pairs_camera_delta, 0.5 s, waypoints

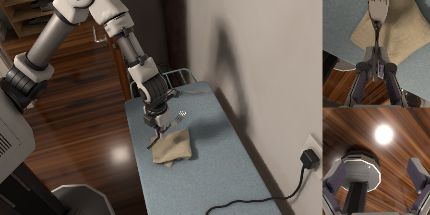R -145 613 555, 11 67 74, -51 67 -53, 96. L 0 88 932, 11 66 74, 72 45 -52, 8. Camera 1701, -11 -67 -74

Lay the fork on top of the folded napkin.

R: position x=+1 y=+0 z=+0 rotation rx=+0.1 ry=+0.0 rz=+0.0 | L: position x=+9 y=+42 z=+27 rotation rx=-0.3 ry=+0.1 rz=-0.3 grip=-7
